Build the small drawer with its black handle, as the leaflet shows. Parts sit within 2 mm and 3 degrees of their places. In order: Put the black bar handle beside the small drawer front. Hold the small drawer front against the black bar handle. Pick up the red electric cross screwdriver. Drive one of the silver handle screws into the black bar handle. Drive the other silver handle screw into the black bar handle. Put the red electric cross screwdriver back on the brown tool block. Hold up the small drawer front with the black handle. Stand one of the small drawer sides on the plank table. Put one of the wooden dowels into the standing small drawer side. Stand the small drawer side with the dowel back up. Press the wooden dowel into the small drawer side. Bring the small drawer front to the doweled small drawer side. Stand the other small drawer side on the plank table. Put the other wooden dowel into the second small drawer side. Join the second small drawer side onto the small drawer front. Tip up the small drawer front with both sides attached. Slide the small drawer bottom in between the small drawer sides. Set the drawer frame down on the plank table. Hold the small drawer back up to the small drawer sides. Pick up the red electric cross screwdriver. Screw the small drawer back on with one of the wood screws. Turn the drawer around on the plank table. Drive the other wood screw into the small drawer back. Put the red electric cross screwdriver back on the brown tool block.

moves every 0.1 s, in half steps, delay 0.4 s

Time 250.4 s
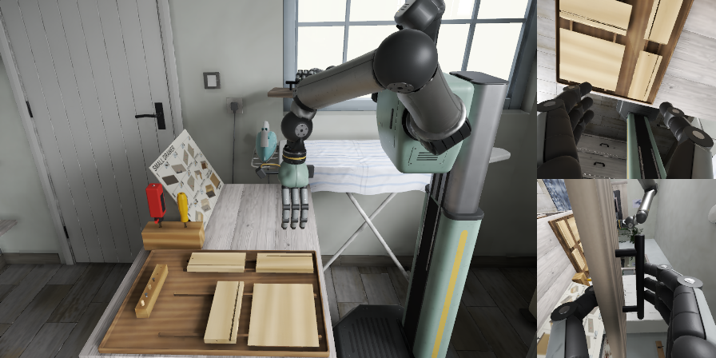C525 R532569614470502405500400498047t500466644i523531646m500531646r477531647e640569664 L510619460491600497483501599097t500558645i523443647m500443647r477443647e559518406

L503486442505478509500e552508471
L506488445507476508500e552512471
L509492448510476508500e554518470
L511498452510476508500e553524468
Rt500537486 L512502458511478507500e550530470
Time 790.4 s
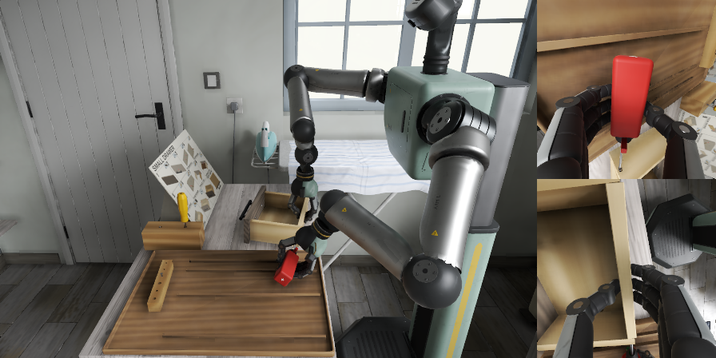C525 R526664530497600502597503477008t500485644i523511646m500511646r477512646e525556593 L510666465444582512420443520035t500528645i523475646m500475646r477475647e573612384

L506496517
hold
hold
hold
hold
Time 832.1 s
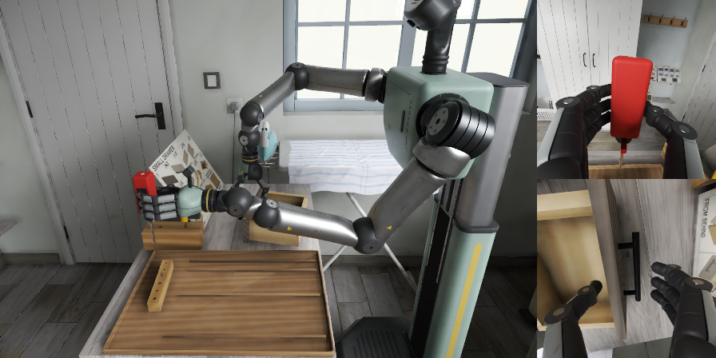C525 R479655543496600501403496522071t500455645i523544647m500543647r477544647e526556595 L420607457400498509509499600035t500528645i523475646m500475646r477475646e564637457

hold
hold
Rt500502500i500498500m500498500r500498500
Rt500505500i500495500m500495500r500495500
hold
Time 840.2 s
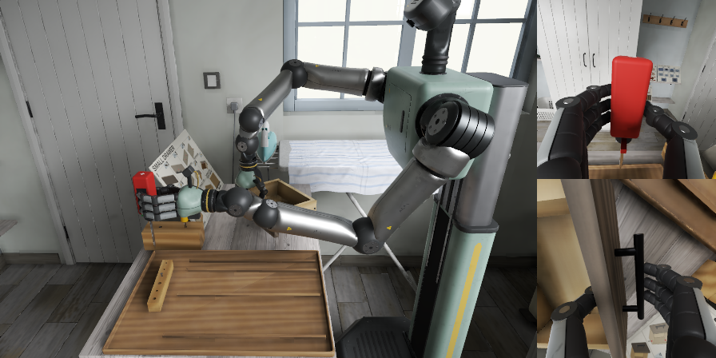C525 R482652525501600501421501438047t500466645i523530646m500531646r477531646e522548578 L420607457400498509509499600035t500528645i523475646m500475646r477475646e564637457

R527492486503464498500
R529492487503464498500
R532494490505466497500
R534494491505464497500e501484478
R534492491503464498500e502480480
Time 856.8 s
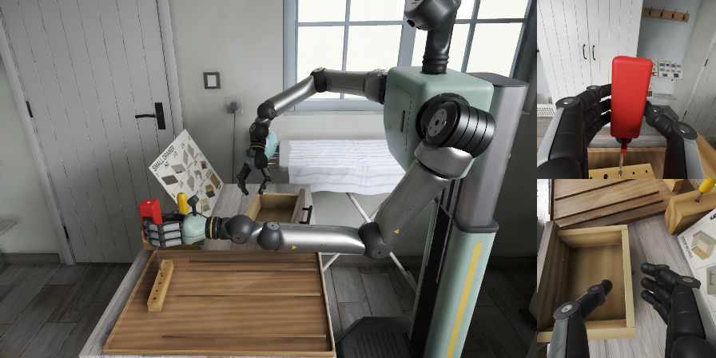C525 R482648551489576436402503520041t500470645i523529647m500529646r477529647e553565632 L420627456400498509509499600035t500528645i523475646m500475646r477475646e569640455

R497540472
R497536472
R498532473
R498528473
R500520481
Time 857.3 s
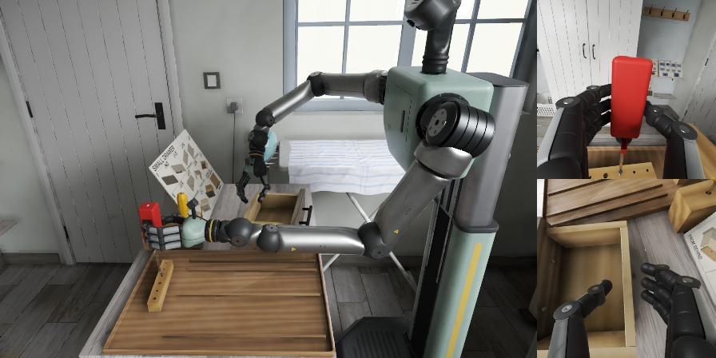C525 R481657545490577436402504520041t500470645i523529647m500529646r477529647e548569628 L420630456400498509509499600035t500528645i523475646m500475646r477475646e568640455

R502510487
R501504495
hold
hold
Rt500501500i500498500m500499500r500498500
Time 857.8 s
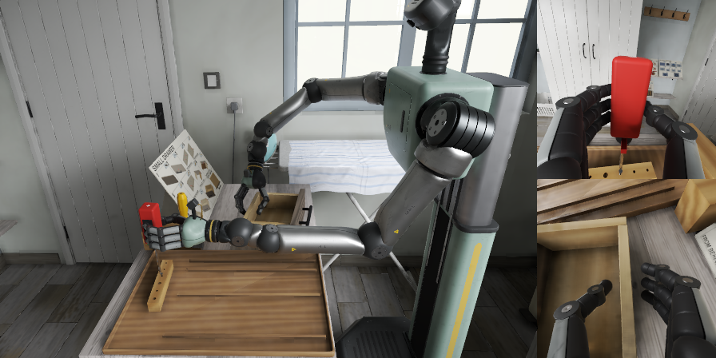C525 R480664540490577436402504520041t500470645i523529647m500529646r477529647e545574624 L420629456400498509509499600035t500528645i523475646m500475646r477475646e568640455

Rt500504500i500495500m500495500r500495500
Ri500495500r500495500
Rt500504500i500495500m500495500r500495500
Rt500504500i500495500m500495500r500495500
Rt500504500i500495500m500495500r500495500
Rt500504500i500495500m500495500r500495500
Rt500504500i500495500m500495500r500495500
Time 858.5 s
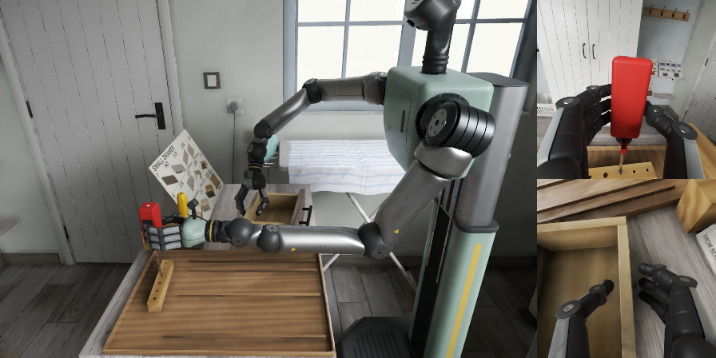C525 R479664540490577436402504520033t500473645i523524647m500524646r477524647e545574623 L420629456400498509509499600035t500528645i523475646m500475646r477475646e568640455

R503498498t500504500i500495500m500495500r500495500
Rt500504500i500495500m500495500r500495500
Rt500504500i500495500m500495500r500495500
Rt500504500i500495500m500495500r500495500
Rt500504501i500499500m500495500r500494500
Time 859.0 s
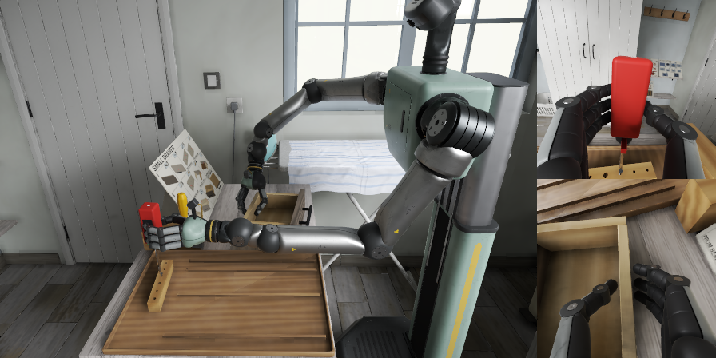C525 R480664540490577436402504520020t500479644i523517647m500517646r477516647e545574623 L420629456400498509509499600035t500528645i523475646m500475646r477475646e568640455

Rt500504501m500501500r500500499
Rt500511495i500492497m500494497r500493497
Rt500523487i500484493m500486493r500486493
Rt500532479i500479490m500480490r500479490
Rt500530481r500480491
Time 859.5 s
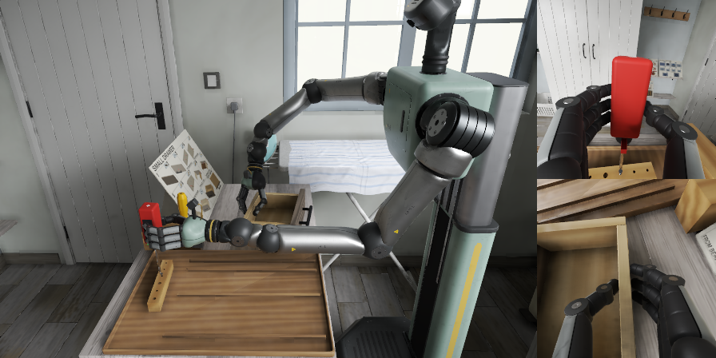C525 R479664540490577436402504520012t500483646i523514647m500513647r477513647e545574623 L420629456400498509509499600035t500528645i523475646m500475646r477475646e568640455

Rt500530481i500480491m500481492
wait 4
R503496501
hold
hold
L503502501
L503506501
L503508501
R503496501 L503512498
L503514498
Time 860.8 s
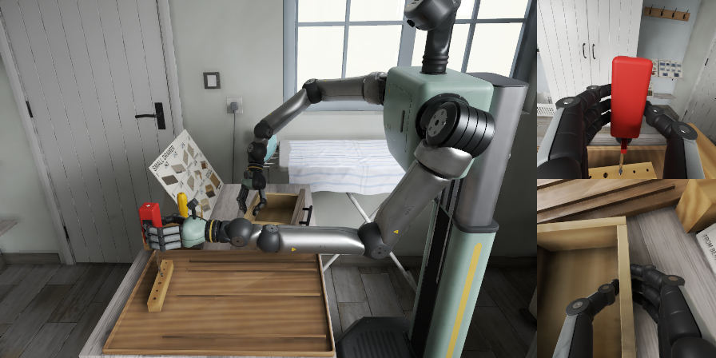C525 R479664540489577437402504521009t500485644i523512646m500512646r477511646e545574624 L420629456400498509509499600035t500528645i523475646m500475646r477475646e569640455

hold
L503516498
L503518498
hold
hold
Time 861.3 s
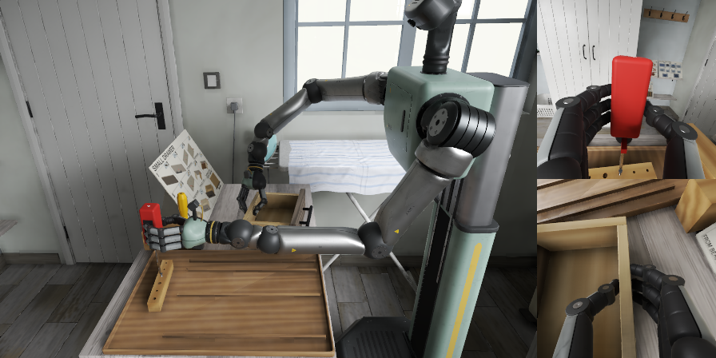C525 R480664540489577437402503521009t500485644i523512646m500512646r477511646e545574623 L420630457400497509509499600035t500528645i523475646m500475646r477475646e568640455

hold
hold
hold
L502510496
L502504496
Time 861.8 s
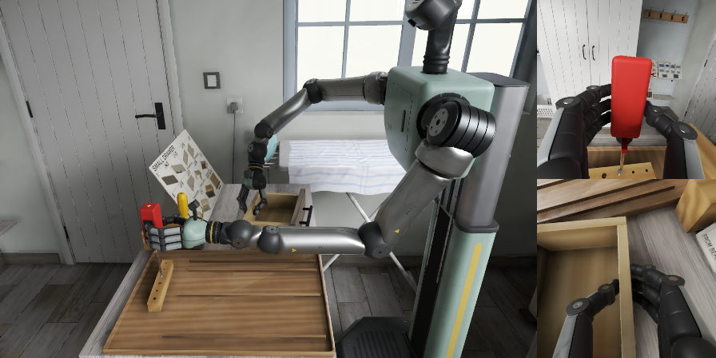C525 R480664540489577436402503521009t500485644i523512646m500512646r477511646e545574623 L420630457400496509509499600035t500528645i523475646m500475646r477475646e568640455

L502482496
L505478497
L504484500
hold
L502496499
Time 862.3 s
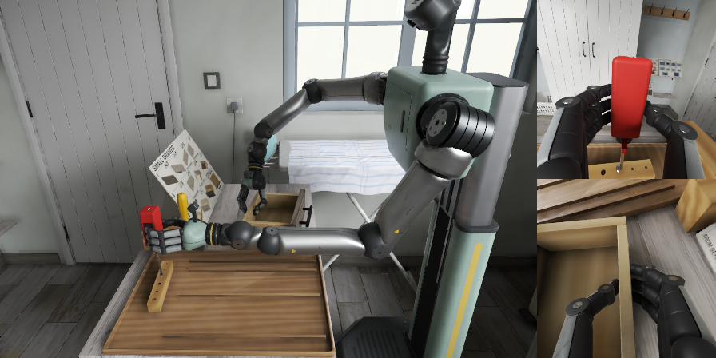C525 R479664540490577437402504521009t500485644i523512646m500511646r477511646e545574624 L420631457400498509509498600035t500528645i523475646m500475646r477475646e569640455

hold
hold
L504496495
hold
L503496493
L503496493
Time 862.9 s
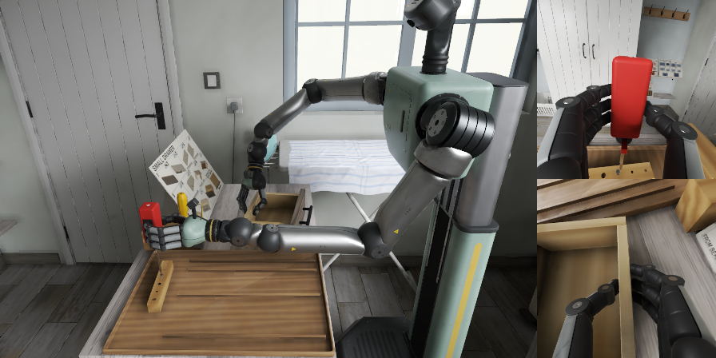C525 R480664540489577437402504521009t500485644i523512646m500511646r477511646e545574624 L420629457400498509509499600035t500528645i523475646m500475646r477475645e569640455

L503496493
L504498495
L504498495
hold
hold
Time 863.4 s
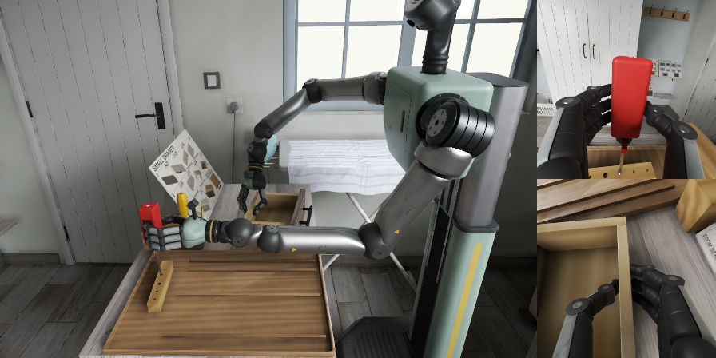C525 R480664540489577437402504521009t500485644i523512646m500511646r477511646e545574624 L420629456400498509509499600035t500528645i523475646m500475646r477475645e569640455

hold
L503496501
L503498501
L503500501
hold
L503500498
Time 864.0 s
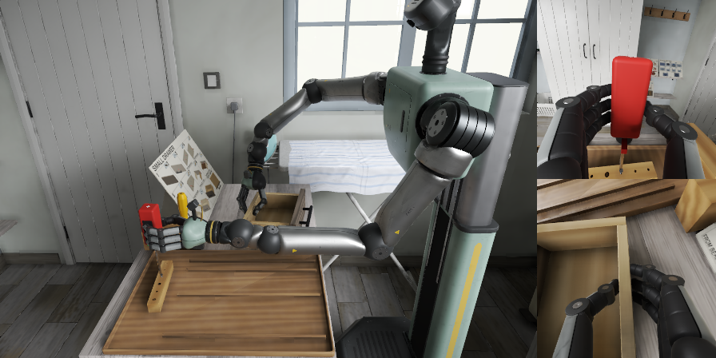C525 R480664540489577437402504521009t500485644i523512646m500511646r477511646e545574624 L420629455400498509509499600035t500528645i523475646m500475646r477475645e569640454

L503502498
L503502498
L503504498
hold
hold
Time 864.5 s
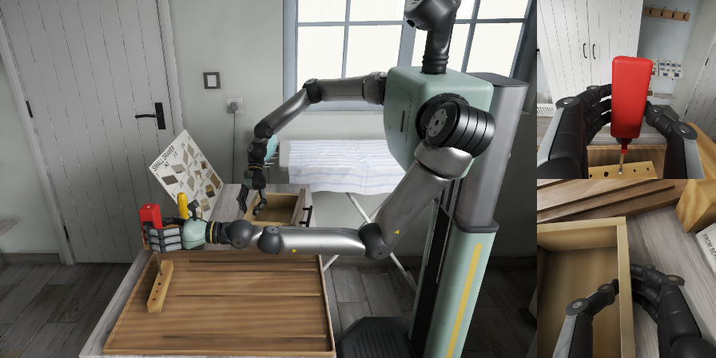C525 R480664540489577437402504521009t500485644i523512646m500511646r477511646e545574624 L420630455400498509509499600035t500528645i523475646m500475646r477475645e569640454

L502506499
L502506499t500466486i500518495m500522492
L502506499
hold
L502508499
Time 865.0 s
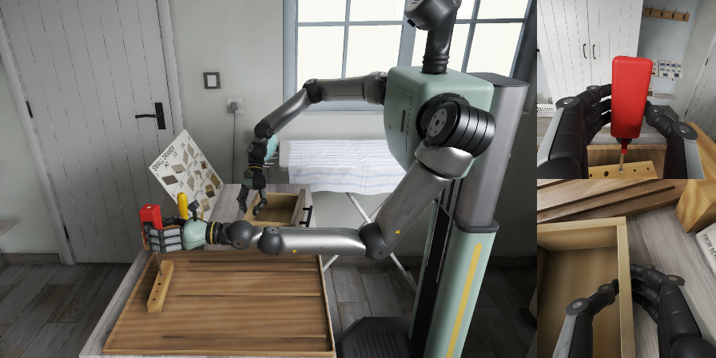C525 R480664540489577437402504521009t500485644i523512646m500511646r477511646e545574624 L421631455400497509509499600035t500528645i523475646m500475646r477475645e569640454

hold
hold
hold
hold
hold
